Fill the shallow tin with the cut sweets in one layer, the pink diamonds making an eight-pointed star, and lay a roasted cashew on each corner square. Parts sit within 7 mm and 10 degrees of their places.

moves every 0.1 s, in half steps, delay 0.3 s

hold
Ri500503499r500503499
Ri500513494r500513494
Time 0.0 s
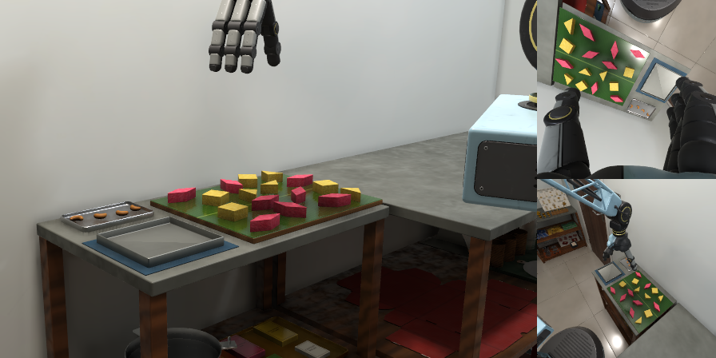C514 R494518551499600500460500409152t500408676i530590678m500590678r470590678e576385497

Ri500521490r500521490
Ri500528482r500528482
Ri500521485r500521485
Ri500512490r500512490
hold
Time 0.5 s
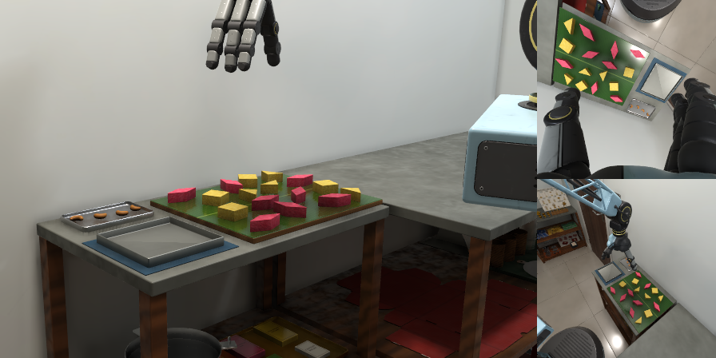C514 R494518551499600500460500409152t500408676i530606671m500590678r470606671e576385497

Ri500508494r500508494
Ri500507494r500507494
R504510501500498500500t500504500m500497500
R510526504500496500500t500507500m500493500
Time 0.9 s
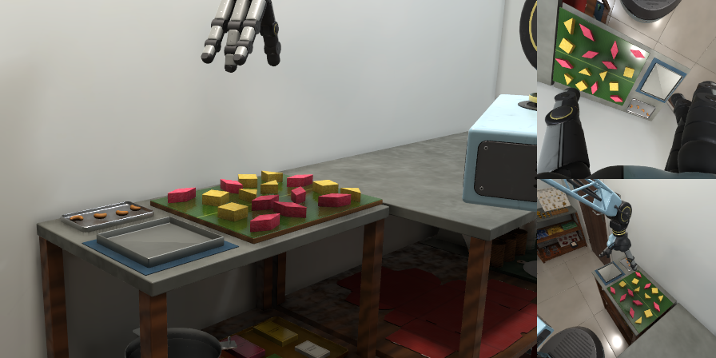C514 R494518551499600500460500409152t500407676i530618663m500590678r470618663e576385497

R520552508500492500500t500510500m500490500
R532578510497488500500t500511500m500489500
R537594512497484500500t500510499m500489499
R540598512499484501500t500508499m500489499
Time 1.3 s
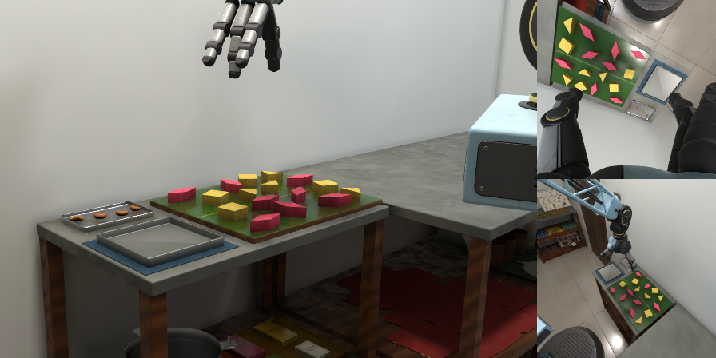C514 R496522552499600500462500408149t500412676i530625657m500585679r470625657e575386498

R539598511499484501500t500507499m500490499
R540598512499484501500t500506500m500490500
R539598514500482500500t500507500m500489500
R539596511500484500500t500507500m500488500
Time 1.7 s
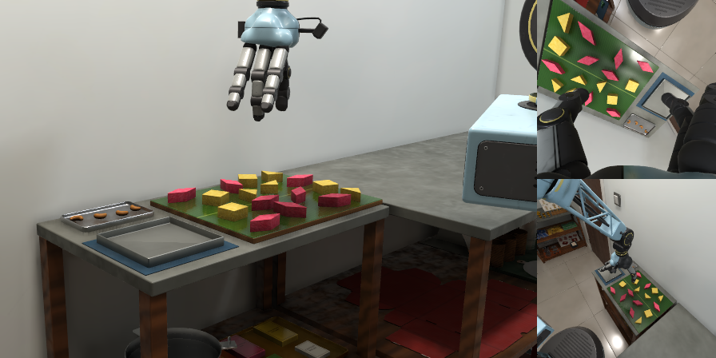C514 R504542554499600498473498404124t500424676i530625657m500571678r470625657e573391508

R531578507500488500500t500508500m500488500
R523556507500490500500t500509500m500488500
R513530504t500509500m500488498
Rt500509500m500488492
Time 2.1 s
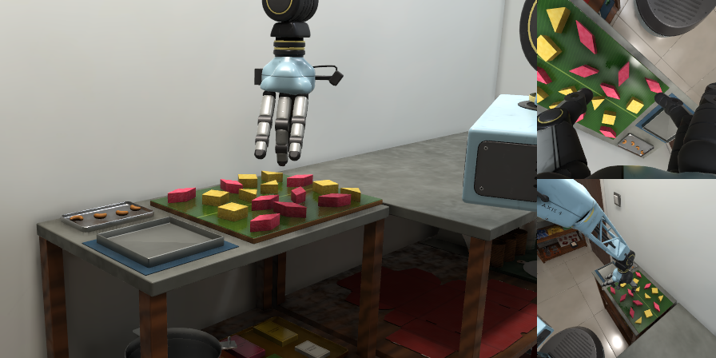C514 R512564557500600497485497401104t500431676i530625657m500558678r470625657e570399521

Rt500509500m500488488
Rt500509500m500489485
Rt500510500m500490489
R500510500t500510497m500490494
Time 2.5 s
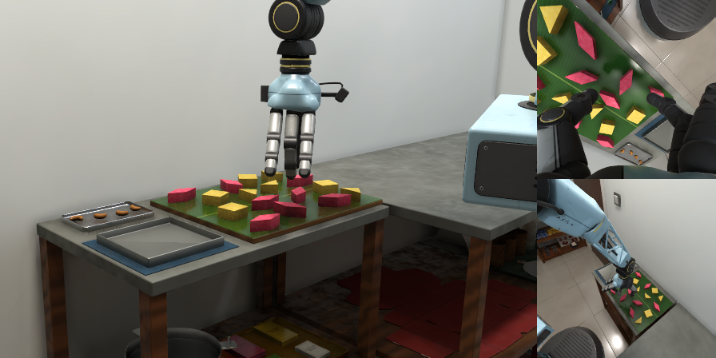C514 R514569558500600497488497401080t500440676i530625657m500543673r470625657e569403526

R499536499t500511492m500491498
R497560497t500511487m500494499
R497568497t500511484m500497500
R499558499t500510488m500499500
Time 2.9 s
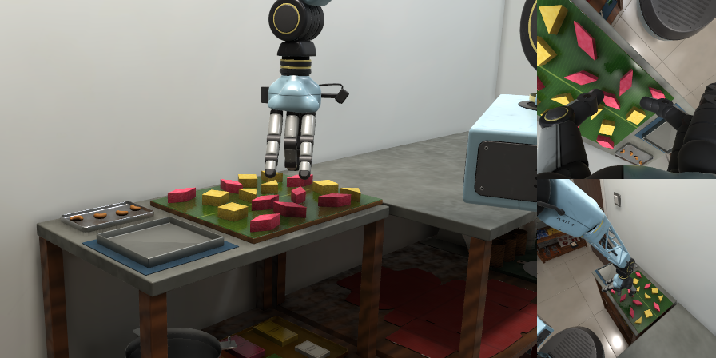C514 R514571558500600497488497401056t500451675i530625657m500530660r470625657e569404526

R499532499t500509493
Rt500507498
Rt500506500
Rt500496503i500499501m500495498r500499501
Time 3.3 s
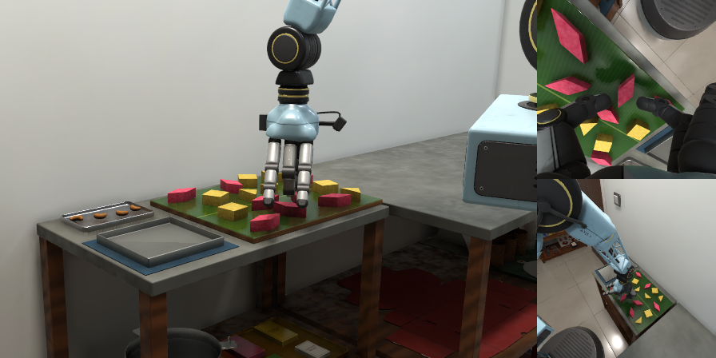C514 R514584557500600496488496401038t500465658i530625657m500526660r470625657e562412532

R500504500t500503501i500500499m500499500r500500499
R500514500
R500522500i500501499m500502501r500501499
R500524500i500505496r500505496
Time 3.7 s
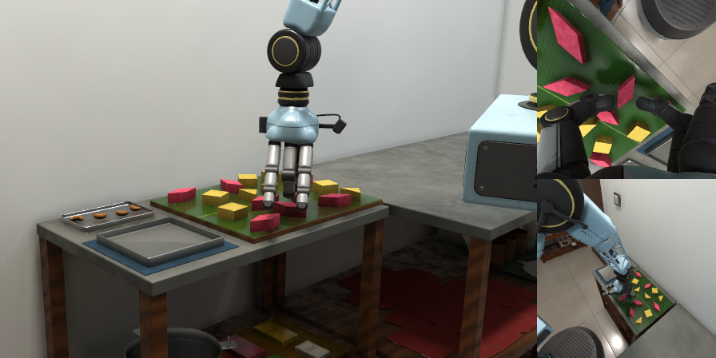C514 R514585557500600497488497401032t500469658i530624657m500524659r470624657e561412533

R499520499500500503500i500505496r500505496
R499510499i500502498r500502498
R500502500500500500500
Ri500500499r500500499
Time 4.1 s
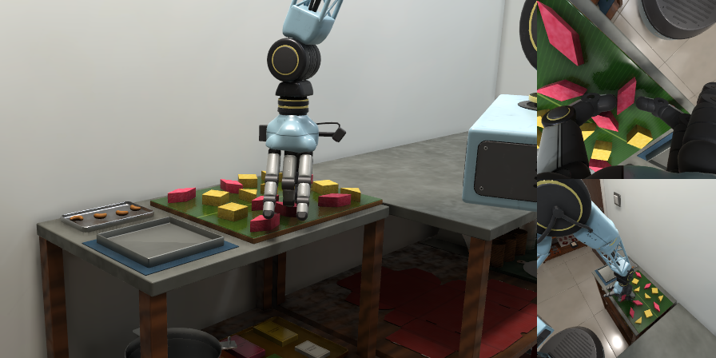C514 R514589557500600497488497401029t500472658i530624658m500525660r470624658e559415535

hold
Rt500503500i500503497m500498500r500503497
Rt500505500m500495500
hold
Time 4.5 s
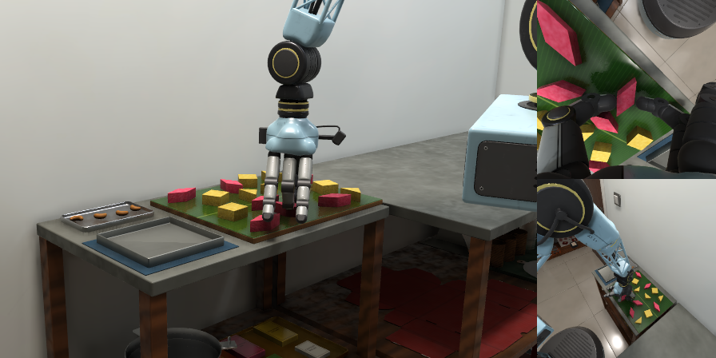C514 R513590557499600497488497401029t500472658i530622660m500525660r470621660e559416535

Rt500504500m500495500
Rt500499500m500499500
Rt500500499i500503497m500497499r500503497
Rt500501498i500499500m500495497r500499500
Rt500502498i500498502r500498502
R500498500t500503498i500497502m500495498r500497502
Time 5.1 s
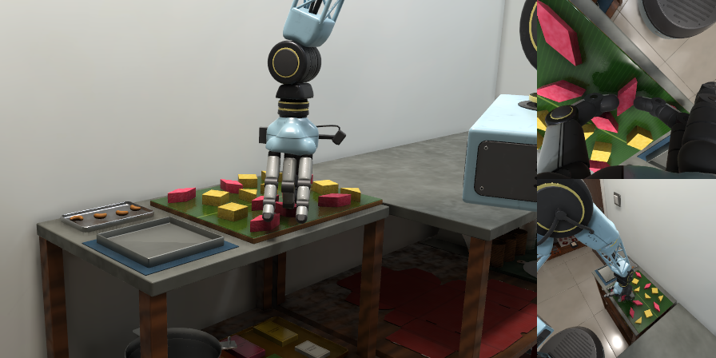C514 R513590557499600497488497401022t500476659i530621660m500521660r470621660e559416535

R500490500t500504498i500498501m500494498r500498501
R501480499t500505498i500497502r500497502
R500468500i500498502m500492497r500498502
R497460497500502500500i500499501r500499501
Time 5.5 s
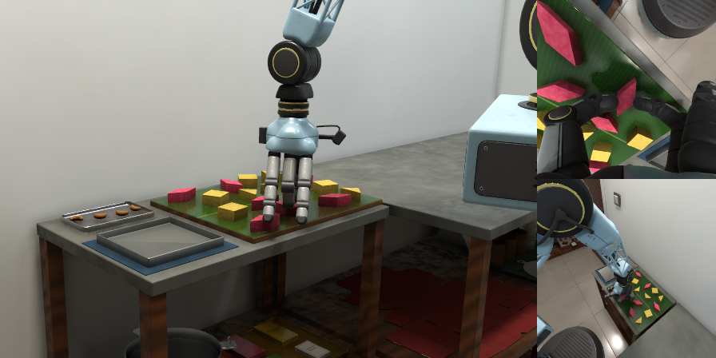C514 R513590557499600497488497401022t500475658i530616665m500520660r470616665e559416535

R485462487500506500500
R470470473500510500500t500505498i500498501r500498501
R450486454500518500500
R435496441500524500500
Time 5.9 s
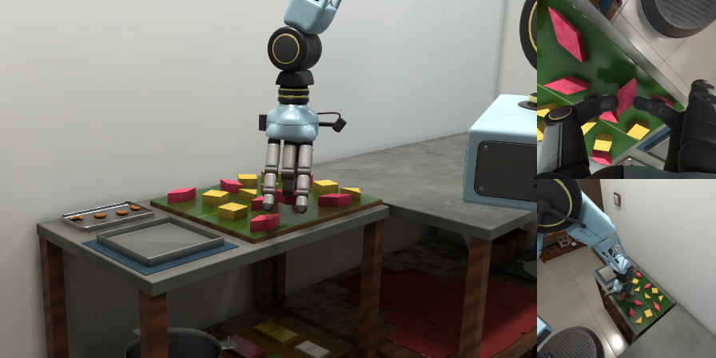C514 R513582557499600497487497401021t500476658i530610669m500520660r470610669e562412532

R428500434499524499500i500496502r500496502
R425500431500524500500i500495503r500495503
R425500431500526500500
R425500431500526500500i500495503r500495503
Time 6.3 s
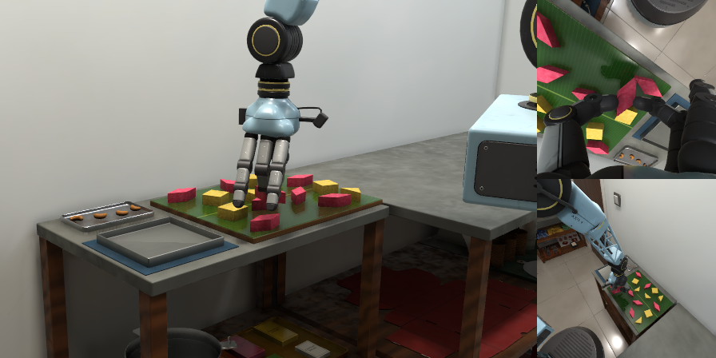C514 R501580546499600497472497404021t500476658i530608670m500520660r470608670e555409525

R426500433500526500500
R428500434500526500500
R425498431500524500500
R426500433500524500500e445508442
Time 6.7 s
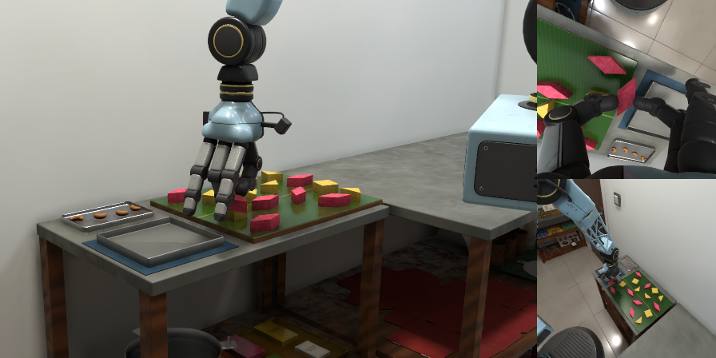C514 R485580531499600497454497411021t500476658i530603673m500520660r470603673e542409515

R428506434499524501500
R433512439500522503500
R451520456501518501500
R469520472500510500500
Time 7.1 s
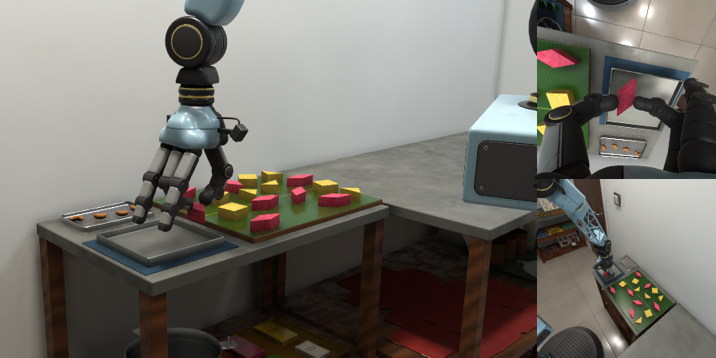C514 R469580516498600497438497422021t500476658i530601674m500520660r470601674e529411503

R487512488499504501500
hold
hold
hold
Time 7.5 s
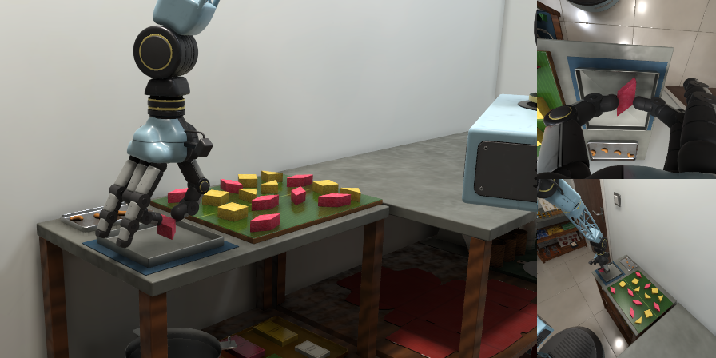C514 R459584507498600497429497429021t500476658i530601674m500520660r470601674e520415495

R497504503
R499510504
R500512503
R500510503
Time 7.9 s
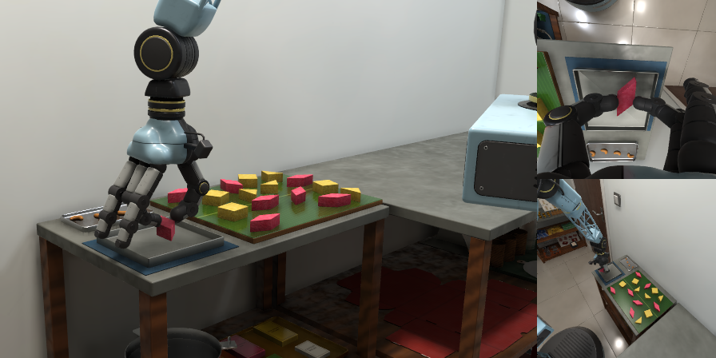C514 R459584507497600497429496429021t500476658i530601674m500520660r470601674e520415495

R501510501
R500510500
R500512500
R500514500
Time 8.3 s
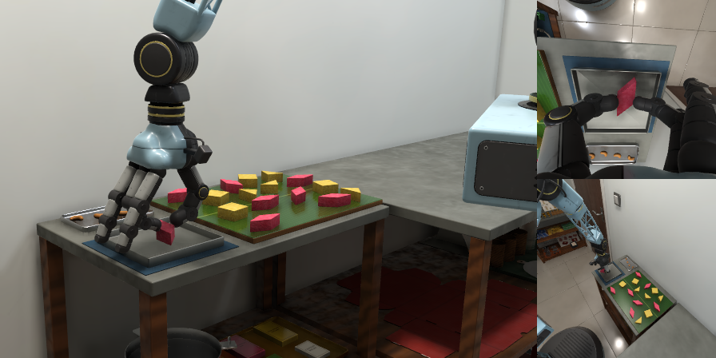C514 R459586508497600497429496429021t500476658i530601674m500520660r470601674e519417496

R500516500
R500514500
hold
hold
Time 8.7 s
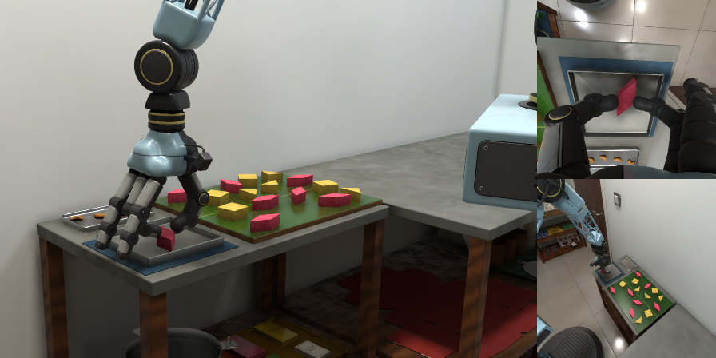C514 R459590508497600497429496429021t500476658i530601674m500520660r470601674e517419497

hold
Rt500503499m500495498
Rt500501500m500499500
R500500500t500499500m500501500
hold
Rt500498500m500502500
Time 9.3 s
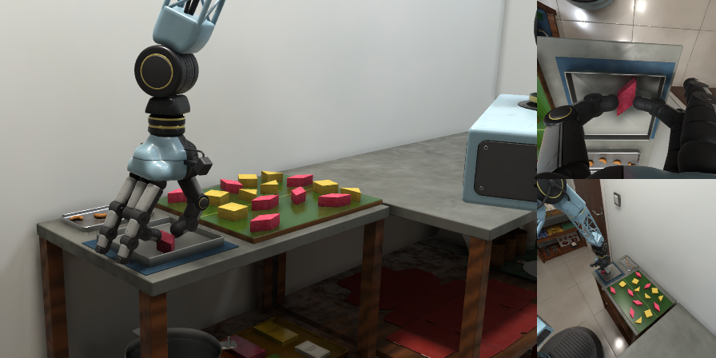C514 R459591508497600497429496429021t500476658i530601674m500520660r470601674e516420497

Rt500496500i500509495m500505500r500509495
Rt500497500i500514491r500514491
Rt500498500i500517488r500517488
hold
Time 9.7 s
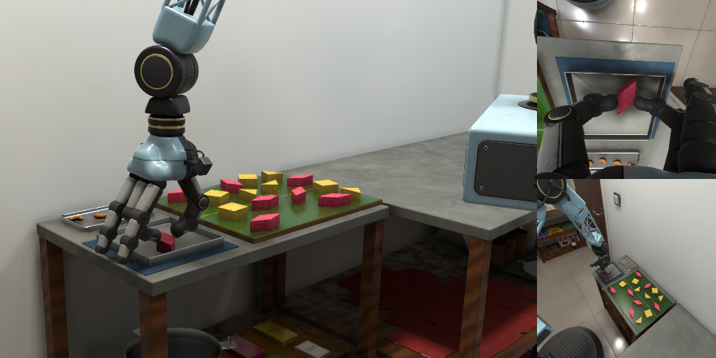C514 R459591508497600497429496429024t500475658i530601674m500521660r470601674e516420497

Ri500509493r500509493
R500492500
R500476500i500505496r500505496
R506462508500504500500i500505496r500505496
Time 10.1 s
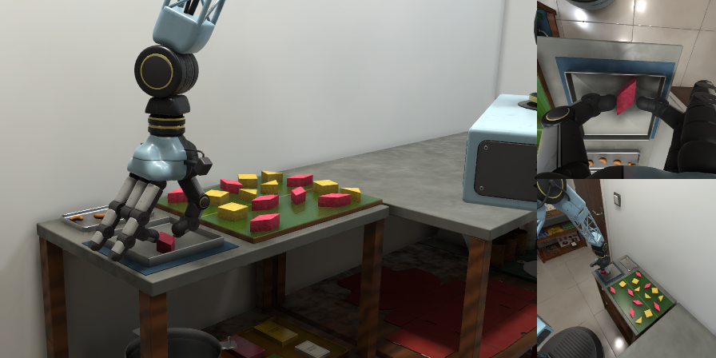C514 R459591508497600497429496429030t500472658i530614666m500525660r470614666e516420497

R515456522500510500500i500505495r500505495
R528466544500518500500
R540480569500528500500i500504496r500504496
R549494585500534500500i500505496r500505496
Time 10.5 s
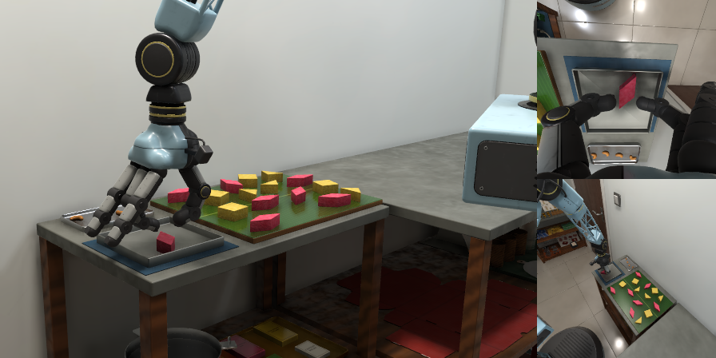C514 R460585509497600497428496431030t500472658i530621661m500526660r470621661e519417497

R554498592500538500500
R554500592500538500500
R554500592500538500500i500501499r500501499
R554500592500538500500
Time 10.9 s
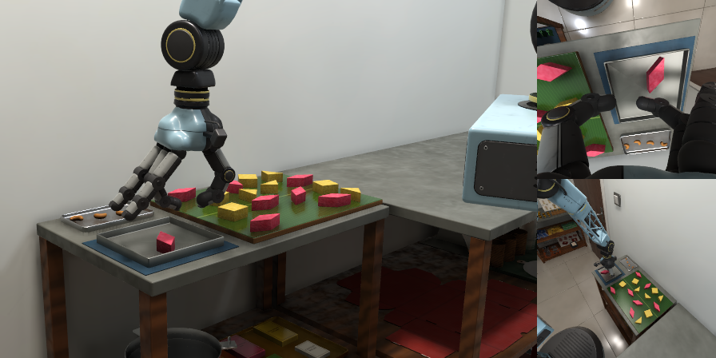C514 R469581525496600498415496448030t500472658i530622659m500526660r470622659e526413501

R555500591501538499500
R555500591501538499500
R552498591500536500500e520508532
R554498592500536500500
